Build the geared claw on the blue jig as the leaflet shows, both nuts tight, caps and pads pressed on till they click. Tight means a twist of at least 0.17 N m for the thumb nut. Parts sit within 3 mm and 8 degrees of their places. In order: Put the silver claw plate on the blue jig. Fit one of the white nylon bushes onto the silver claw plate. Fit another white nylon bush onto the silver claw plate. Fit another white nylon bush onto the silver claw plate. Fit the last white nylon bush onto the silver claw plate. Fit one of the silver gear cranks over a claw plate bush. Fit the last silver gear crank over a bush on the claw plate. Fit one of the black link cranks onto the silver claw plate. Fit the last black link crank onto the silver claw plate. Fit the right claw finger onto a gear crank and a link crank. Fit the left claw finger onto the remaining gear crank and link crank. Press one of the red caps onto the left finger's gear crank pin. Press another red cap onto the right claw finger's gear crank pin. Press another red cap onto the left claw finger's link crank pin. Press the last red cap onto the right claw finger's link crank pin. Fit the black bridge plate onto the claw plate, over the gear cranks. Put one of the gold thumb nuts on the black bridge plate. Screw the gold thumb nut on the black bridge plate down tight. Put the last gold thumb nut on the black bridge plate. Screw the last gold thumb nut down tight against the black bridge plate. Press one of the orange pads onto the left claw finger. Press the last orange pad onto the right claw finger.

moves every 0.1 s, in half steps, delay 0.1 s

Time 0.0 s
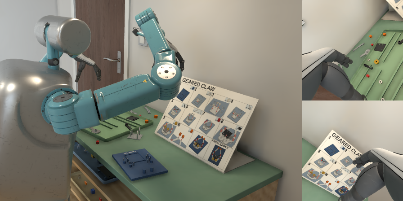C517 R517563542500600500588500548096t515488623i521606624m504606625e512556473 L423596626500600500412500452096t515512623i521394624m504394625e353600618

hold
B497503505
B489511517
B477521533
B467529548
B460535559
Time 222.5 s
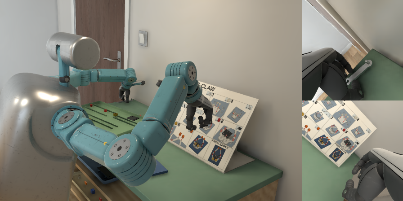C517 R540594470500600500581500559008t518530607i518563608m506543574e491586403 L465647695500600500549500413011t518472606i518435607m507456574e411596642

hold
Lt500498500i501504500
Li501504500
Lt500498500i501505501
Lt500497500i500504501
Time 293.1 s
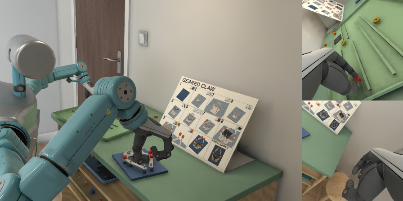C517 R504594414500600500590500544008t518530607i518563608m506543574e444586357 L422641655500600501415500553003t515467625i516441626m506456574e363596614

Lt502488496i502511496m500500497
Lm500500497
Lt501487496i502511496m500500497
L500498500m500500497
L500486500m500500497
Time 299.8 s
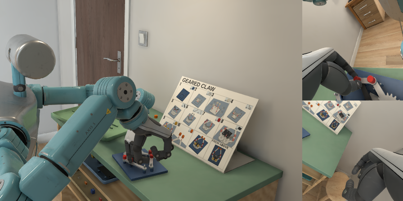C517 R504594414500600500590500544008t518530607i518563608m506543574e443586357 L487634493500600500518500598001t516466624i516444625m507455563e444597564

L500510500
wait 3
L500504500
L500502500
hold
L500502500
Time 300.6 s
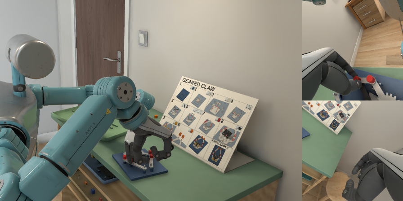C517 R504594414500600500590500544008t518530607i518563608m506543574e443586357 L487635493500600500518500598001t516465624i516444625m507455563e444597564

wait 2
Lt501487496i502512496
Lt499500500i500501500
L500500500t500501500i500499500
Lt500501500i500499500
Lt501502500i500498500
L500502500i500498500
Lt500505500i499494499m500502503
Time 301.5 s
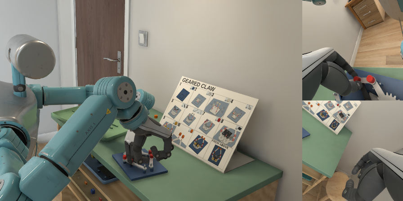C517 R504594414500600500590500544008t518530607i518563608m506543574e443586357 L487635493500600500518500598005t515468624i516441626m507455563e444597564

Lt499503500m500500504
Li499496500m500502506
Lm500500507
L500490500
L500474500
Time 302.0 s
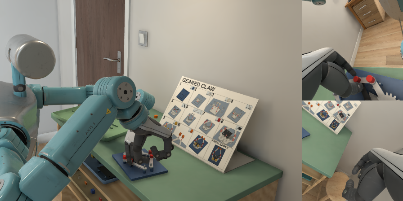C517 R504594414500600500590500544008t518530607i518563608m506543574e443586357 L487635493500600500518500598011t515472624i515435625m507457570e444597564

L500462500m499500502
L500462500t500499500
L500472500
Lm500500501
hold
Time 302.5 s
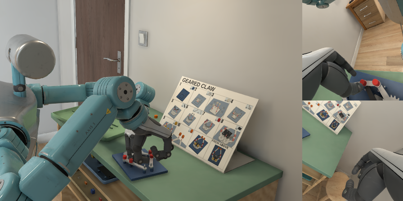C517 R504594414500600500590500544008t518530607i518563608m506543574e443586357 L487627493500600500518500598010t515471624i515435625m506457573e444594564

hold
Lt500501500i500498500
Lt500510502i500488502
Lt500524502i500474502
Lt500534500i500466499
Lt500531497i500472496
